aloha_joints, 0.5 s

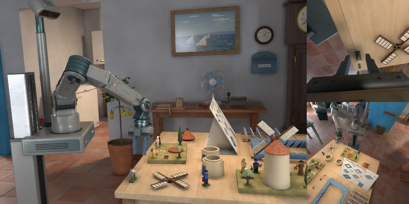R joints -110 -61 -115 119 -79 69 -25, 446 -202 910, -11 -21 -97, 91 -41 -1, 40. Torso joints 593. Base. Camera 479 -1531 1347, 3 99 -15, 100 -4 -4
[-1.925, -1.071, -2.005, 2.070, -1.380, 1.198, -0.444, 0.36, 0.593, 0.000, 0.000, 0.000]

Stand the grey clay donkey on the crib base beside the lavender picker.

[-1.827, -1.065, -2.070, 2.117, -1.520, 1.158, -0.602, 0.36, 0.593, 0.000, 0.000, 0.000]
